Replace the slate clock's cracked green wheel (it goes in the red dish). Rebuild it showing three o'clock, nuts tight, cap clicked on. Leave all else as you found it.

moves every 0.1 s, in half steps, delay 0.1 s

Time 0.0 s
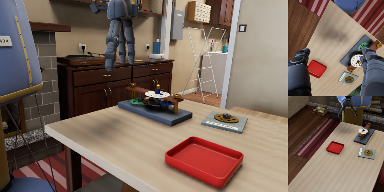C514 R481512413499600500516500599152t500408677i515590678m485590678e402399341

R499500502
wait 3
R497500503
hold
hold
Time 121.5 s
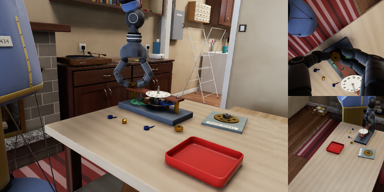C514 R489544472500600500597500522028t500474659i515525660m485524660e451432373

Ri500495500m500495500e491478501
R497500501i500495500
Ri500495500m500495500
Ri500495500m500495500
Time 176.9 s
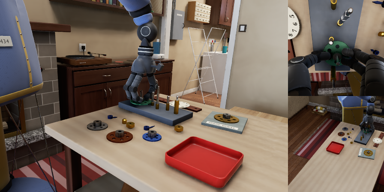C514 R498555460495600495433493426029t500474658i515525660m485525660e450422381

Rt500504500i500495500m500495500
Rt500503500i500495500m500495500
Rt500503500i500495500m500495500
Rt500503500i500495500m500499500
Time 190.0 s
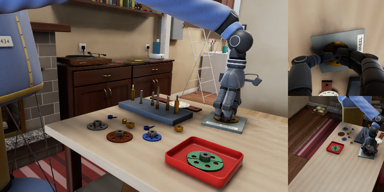C514 R576561435495600495433493426010t500483657i515512659m485520659e470452420

R497488503t500505499i500498500m500495499
R493476502t500505498
R489462502m500494498
R476446508t500506497i500498499m500493497
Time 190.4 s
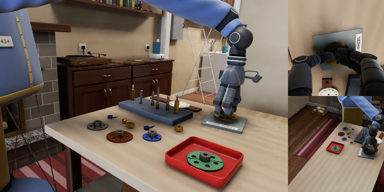C514 R576557435496600495433493426009t500484658i515510659m485520660e469450420

R452436515i500497498m500492496
R432434518t500507496i500496498
R417444526
R409454529t500508496i500497499m500490496
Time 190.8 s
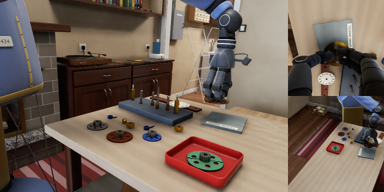C514 R564543438496600495433494426008t500484658i515509659m485520660e464436411

R406462530
R404470532e466452452
R401476533e469458457
R401480535e470466458
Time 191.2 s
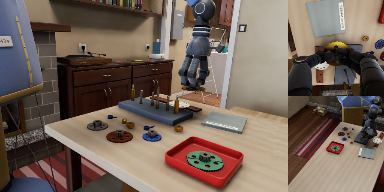C514 R546536444497600494433494426008t500484658i515509659m485520660e455422397

R401484533e472474460
R399490532e475478463
R399494534e476482466
R401500535i500498500m500489494e480488467
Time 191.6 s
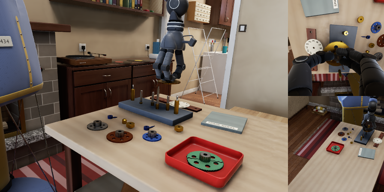C514 R522532452497600494433494426008t500484658i515509659m485520660e447415386

R399508532e485494471
R413516529e491500478
R434526523e499510485
R459534515e505516491
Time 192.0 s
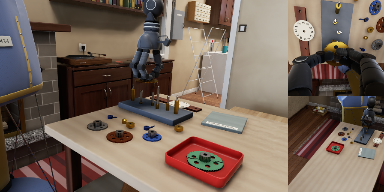C514 R502534459496600494433494426007t500484659i515508659m485520660e444413380

R480536508e510518495
R492528504e510514497
hold
Rt500508495i500499500
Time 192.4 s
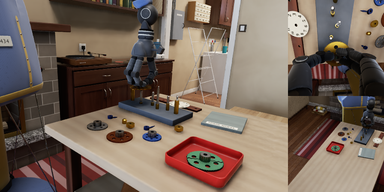C514 R498541460495600495433493426007t500484659i515508659m485520660e445417379

hold
R499500502
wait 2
R501500503
hold
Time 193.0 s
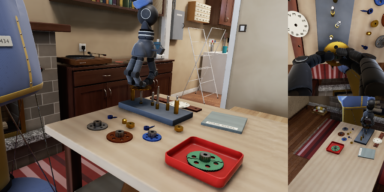C514 R498541460495600495433493426008t500484658i515509660m485520660e445417379

hold
hold
R501504504
R502510505503500499500
R503512503i500500501m500488493
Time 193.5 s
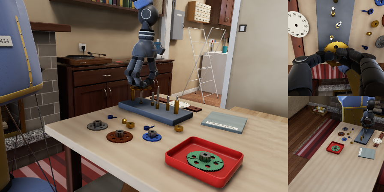C514 R499541460495600495433493426008t500484658i515509660m485520660e446417379

R499512502
R499514504
R499516504
R499524502
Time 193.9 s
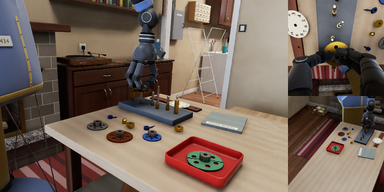C514 R499544460496600496433494426008t500484658i515509660m485520660e447419378

R499530502
R499528502
R499528502
R499528502
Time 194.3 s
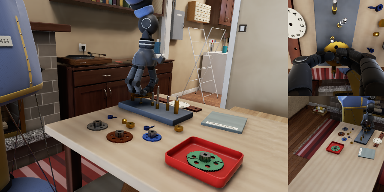C514 R499549460496600496433494426008t500485658i515509661m485520660e449423378

R499526502
R499518502
R499512502
hold
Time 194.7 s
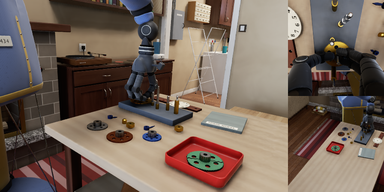C514 R499555460496600496433494426008t500485658i515509661m485520660e450426378

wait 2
R499500502t500504498m500494497
Rt500501500m500499500
Rt500498500i500502500m500501500
Rt500497500i500503500m500503500
Rt500496500i500505500m500504500
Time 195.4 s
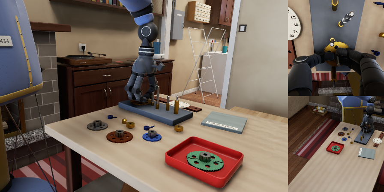C514 R499555460496600496433494426009t500484658i515509661m485521660e451427378

Rt500492500i500513500m500508500
Rt500493500i500517499m500508500
Rt500495500i500512499m500503500
Ri500504500m500498500
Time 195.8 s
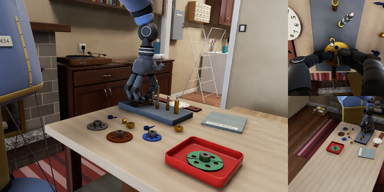C514 R499555460496600496433494426026t500476658i515521660m485529660e451427378

Rm500495500
hold
Ri500499500
R497496503
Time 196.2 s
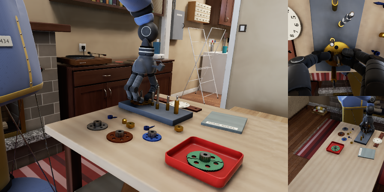C514 R499555460496600496433494426029t500474658i515525660m485526660e451427378

R497490503e494486504
R499478502
R499464502
R499454502
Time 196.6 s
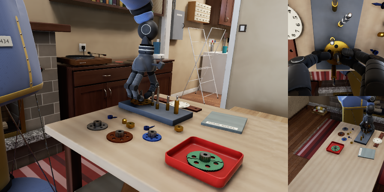C514 R499553460496600496433494426028t500474658i515525660m485525660e450424379

R497446501
R496450494499504502500
R495464485498512499500
R489480464500526500500
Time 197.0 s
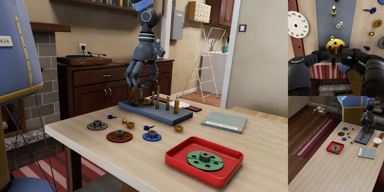C514 R499542459496600496432494427028t500474658i515525660m485525660e446418377

R484490433500546500500e467504431
R478502412501560498500e459512413
R476508407501566498500e457522406
R474514406500568500500e456528408
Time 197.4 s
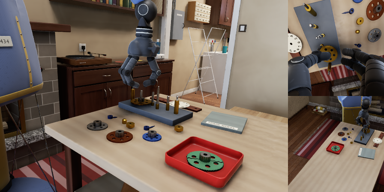C514 R496539446496600498412495452028t500474658i515525660m485525660e439419363

R476518407500568500500e452530413
R476522407499566502500e451532417
R477524405499566502500e448534418
R476526407499566502500e447536422
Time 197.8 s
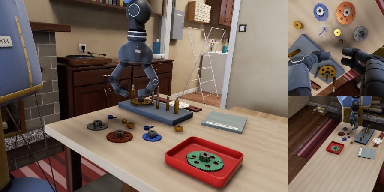C514 R491542427496600501400496496028t500474658i515525660m485525660e428426343

R475530408499564502500e446538426
R478534414499560502500e447538434
R481534423499554502500e451536442
R485534442499542502500e464532458
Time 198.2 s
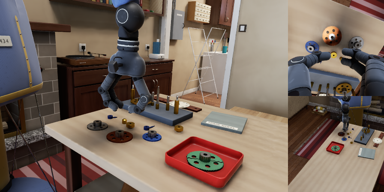C514 R485549404495600504414494550028t500474658i515525660m485525660e416435326

R489530464499526502500
R495522483499512502500
R497508497
R497502501498500499500
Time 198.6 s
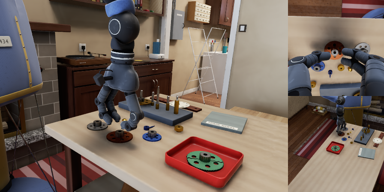C514 R483556394495600505427492568028t500474658i515525660m485525660e410441320

hold
hold
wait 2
R499498504
hold
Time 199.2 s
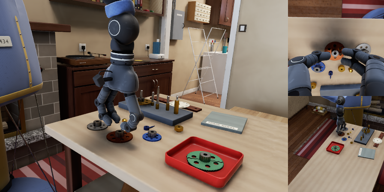C514 R483556394495600505427493568028t500474658i515525660m485525660e410441320

hold
R499500502
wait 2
R501502503
R504506501
R504512501
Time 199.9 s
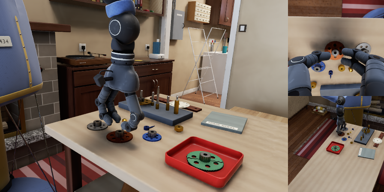C514 R483556394495600505427493568028t500474658i515525660m485525660e411441320

R504516501
R501522503
R499526502
R497522501
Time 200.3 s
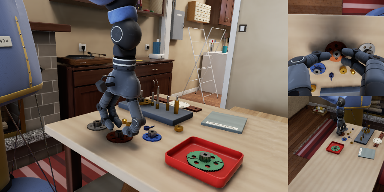C514 R484560394495600505427493568028t500474658i515525660m485525660e412443320

R497516503
hold
R499502502
hold
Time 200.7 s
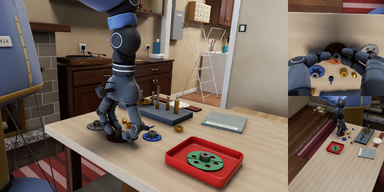C514 R484563394495600505427493568028t500474658i515525660m485525660e413445320

hold
Rt500503500i500496500m500496500
Rt500504500i500495500m500495500
Rt500504500i500495500m500495500
Rt500503500i500495500m500495500
Rt500503500i500495500m500495500
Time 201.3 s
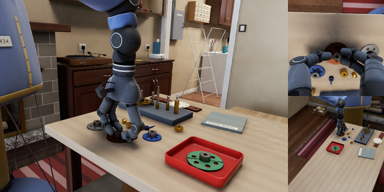C514 R484563394495600505427493568020t500478659i515521660m485521660e413445320

Rt500503500i500495500m500495500
Rt500503500i500495500m500500499
Rt500499500i500498500m500501500
Rt500502498i500498498m500497498
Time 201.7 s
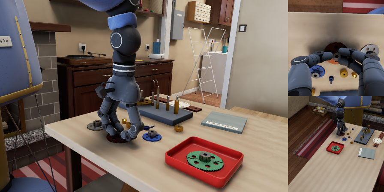C514 R484563394495600505427493568013t500480659i515516660m485517660e413445320

Rt500504497i500497498m500494498
Rt500503498i500498499m500496499
R499492502t500503498i500498499m500497499
R499482504t500504498i500497498m500497499
